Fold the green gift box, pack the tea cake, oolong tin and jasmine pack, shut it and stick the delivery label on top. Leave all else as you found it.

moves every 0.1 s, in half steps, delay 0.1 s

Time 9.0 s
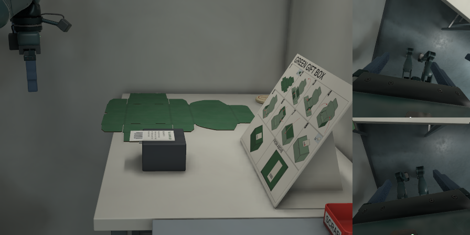C518 R417567524500600501529501404110e411526450 L391553582500600499530499404110e331512627

hold
B503499502
B510497508
B521493517
B531490525
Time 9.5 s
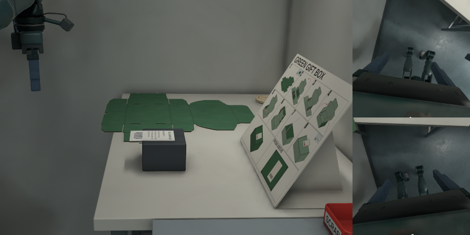C518 R421567526500600501531501405110e417526452 L394553584501600499532499405110e333512627

B540488532
B548486539
B555484544
B560483548
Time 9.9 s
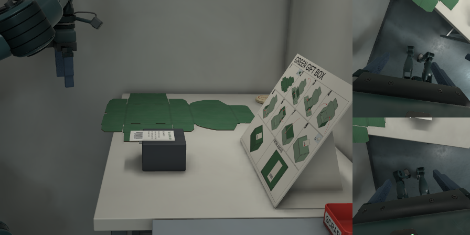C518 R440567539500600501542501409110e444526465 L406553593501600499542499409110e341512629

B563482550
B565482551
B564482551
B562483550
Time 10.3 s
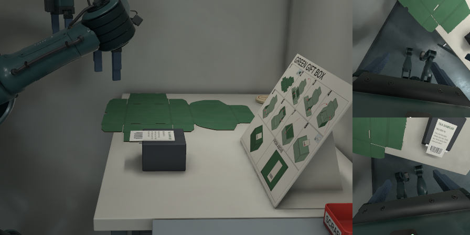C518 R464567560499600501555501417110e479526487 L422553608500600499556499417110e351512634

B558483547
B552485542
B545487537
B537489530
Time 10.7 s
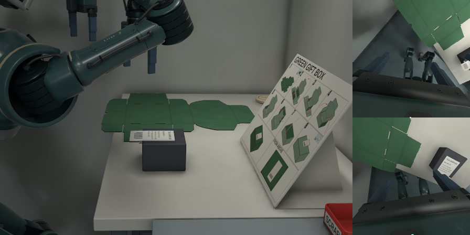C518 R480567580499600500566501424110e505526510 L433553623500600499566499425110e359512639

B528491522
B518494514
B507498506
hold
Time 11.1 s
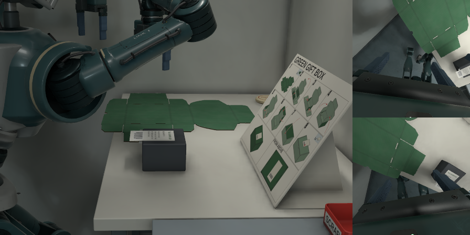C518 R486567588499600500569501428110e514526519 L436553628500600499570499428110e362512641

hold
hold
hold
hold
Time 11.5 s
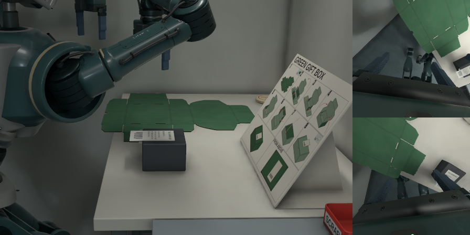C518 R485567588499600500569501428110e513526518 L436553628501600499570499428110e362512641

R505540513500520500479 L527536524500496500482
R511580528500538500460 L553572548500490500463
R515598535500544500460 L564590560500488500500e552526519
R513594534500546500460 L565588557500488500460e557526516
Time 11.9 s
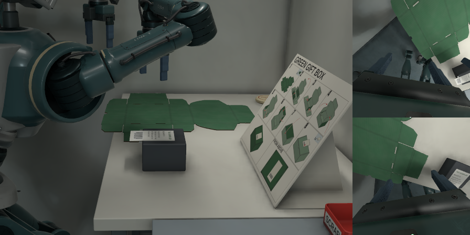C518 R487581592499600500551500414093e515531522 L445566636500600499574499432088e369515644

R512592533500546500460 L563584554500490500467e561528514
R514594533500546500460 L563586558502490499460
R513594532500546500460 L563586558502488499467
R511588531502542499460e496532532 L565586557502488499460
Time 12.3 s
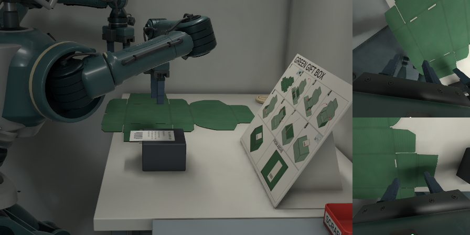C518 R490601600499600500518500402057e515539529 L458584648500600499579500439052e383523647

R506554519502526499500 L565586557502488499466
R504518507 L565586557502488499460
R500500500 L565586557502490499466
R500498500500500500500 L560580553502490499500
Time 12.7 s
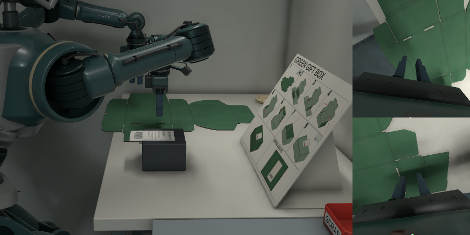C518 R491609602500600500507500400026e515542531 L472603661500600500584500446016e399535647

R500498500 L538550534
L514516513
hold
hold
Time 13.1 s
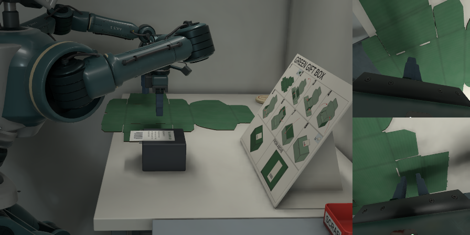C518 R491608602500600500506500400026e515541531 L477610665500600500585500448000e405541646

hold
hold
R496528500 L501528497
R492556498500502500500 L502554496e507520500
R492558498 L501558497498502501500e509522500
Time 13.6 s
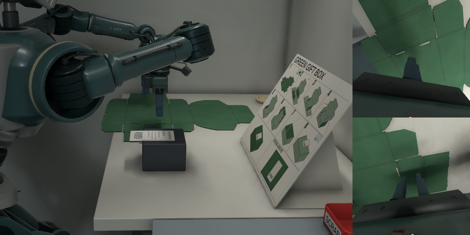C518 R490612602500600500506500400026e515544532 L477614665500600500585500448000e406543646

R496542500 L502540499
R497530499 L502528499
R503522498500498500500 L501520497502498499500
R520516491500488500500 L494516485500488500500
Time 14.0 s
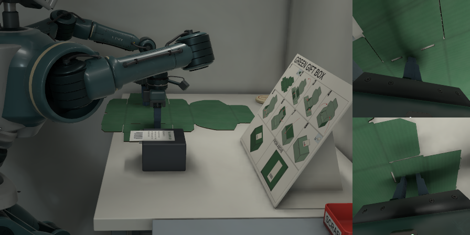C518 R490620602500600501506501400025e515547533 L477621664500600500585500447000e407546646

R541516483498478501500 L488516470498478501500
R556516482497472499500 L486516460498474501500
R557516483499472498500 L485516458499472503500
R556516484499472498500 L485516458498470504500
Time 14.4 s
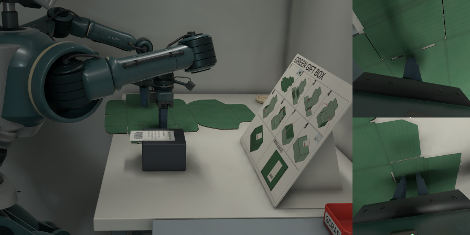C518 R497620600500600501522501402025e518548528 L475621659501600501592499461000e404542647

R555516487499470498500 L486516455497470502500
R553516488499470498500 L487518452497472502500
R553516488498472501500 L487518452498472504500e491502505
R552516491497472499500 L487518450498472504500
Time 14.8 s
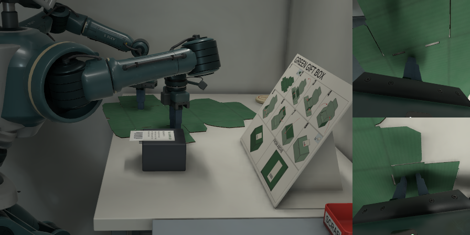C518 R507620597500600501542501409025e519550524 L473621651501600501598499482000e402540647

R550516495499470498500 L487518450498472501500
R548516496500470500500 L488518447498472501500
R546516497499472498500 L490518446497472502500
R546516499499472498500 L490518446497472502500
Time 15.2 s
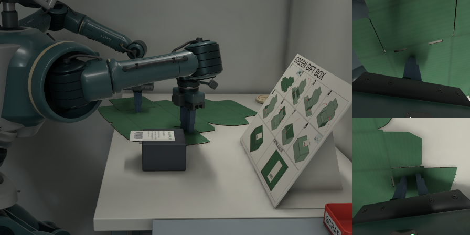C518 R516620596500600501560501420025e520551522 L471621641501600501600498503000e401537646

R541516500498474501500 L491518448497474502500
R528516500499484498500 L493518463498482504500
R513516499499494498500 L496518481
hold
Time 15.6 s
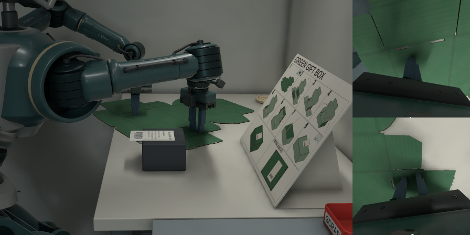C518 R521620597500600501571500430026e520552522 L470621634501600501598499519000e402535645

hold
R516516504498496501500 L498518485498496501500
R527516510498492501500 L500518475498492501500
R530516513499490498500 L499518470498492504500
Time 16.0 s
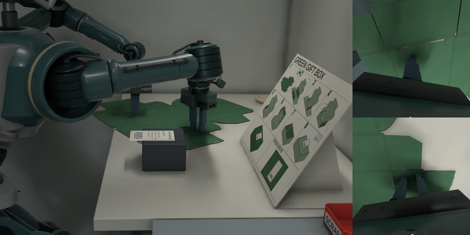C518 R523620597499600500573501432025e520553524 L470621632501600501598498521000e403534645

R529516514499490498500 L501518469498492504500
R529516514500490500500 L501518469498490501500
R527516515499492498500 L500518472498490501500
R518516511499496498500 L500518479
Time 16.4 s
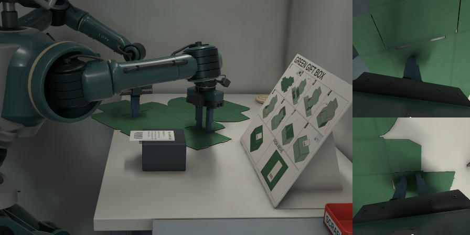C518 R528620600499600500578501437025e519554527 L471621627501600501596499528000e404533643

hold
hold
hold
R499492505499500498506 L491492484497496499500
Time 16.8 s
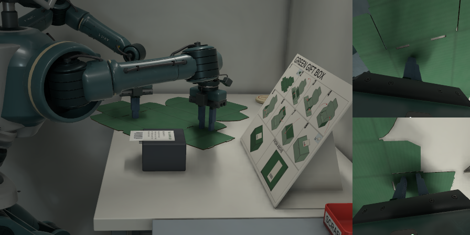C518 R529620601500600500579500439026e519554527 L471621626501600501595499530000e405533643

R488470511501498497529 L479470471497490495500
R467466523505494497500e493474508 L465462458499482487500e458452499
R451478530507492496540 L450474441498474480500e454446496
R445492533507492496533 L446486434498470480500e457448493
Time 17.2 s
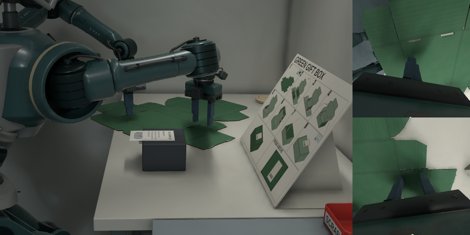C518 R523615605502600503581500442053e517550529 L463615617509600500591491542000e397525643

R445494533507492496540 L445488432498470480500e464450486
R445494533507492496538 L443490433498470480500e466464489
R450498533507492496537 L446492438498470480500e474478494
R459516526503492498500 L458504450501474478500e495484491
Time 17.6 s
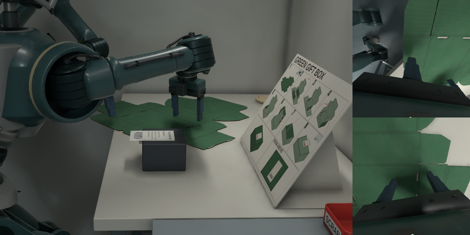C518 R511614612505600508585500447089e515548534 L451612603524597503577479560000e390516640

R474532515502496499500 L472522467506480478500e520490486
R488540507502498499500 L490546487511490480500
R497538502 L506558503516496479500
R500530500 L513554511515500482500
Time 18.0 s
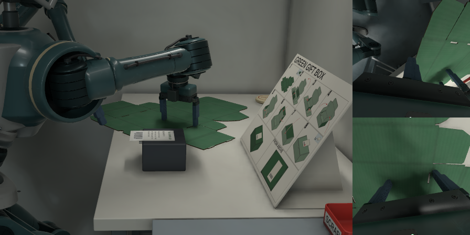C518 R507620614505599509586501449107e514551536 L448621599538592513567463564000e398520639

R502530499 L517540513513500486500
R502532499 L518518515
L515494514e489504509
L510480510498500501500e475498512
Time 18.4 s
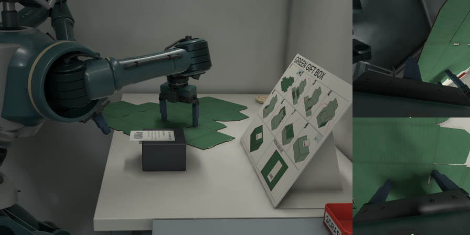C518 R507620614505599510586501449107e514551536 L451625601544588518564455562000e402526641

L509472508497500502500e471486505
L513464511498500504500
L519456517496500505500
L527452524491500508500
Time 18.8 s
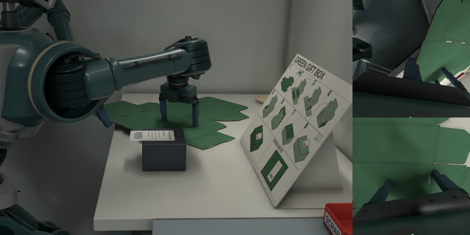C518 R508620615505599510585501448107e514551536 L452618603541590516566459563000e395521641

L535450529485502511500
L543456535482504508500
L551468540479504503500
L555486547480504498500
